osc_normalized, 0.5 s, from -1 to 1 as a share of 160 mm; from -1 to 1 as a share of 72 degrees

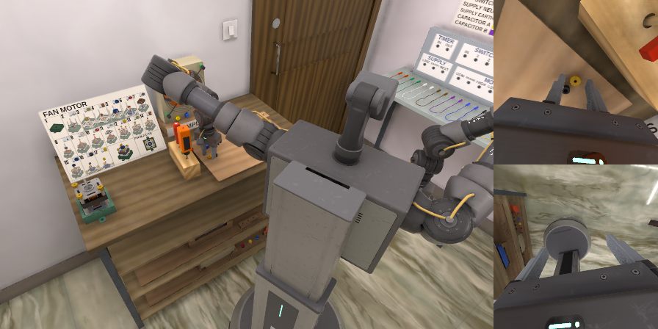R 342 -180 914, 0 0 -100, 0 -100 0, 110. L 181 598 859, 0 0 -100, -13 99 0, 39. Base. Camera -587 -133 1762, 61 42 -67, 58 -81 2

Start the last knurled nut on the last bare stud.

[0.000, 0.000, 0.000, 0.000, 0.000, 0.000, -1.00, 0.002, -0.001, -0.041, 0.000, -0.003, -0.004, 0.30, 0.000, 0.000, 0.000]
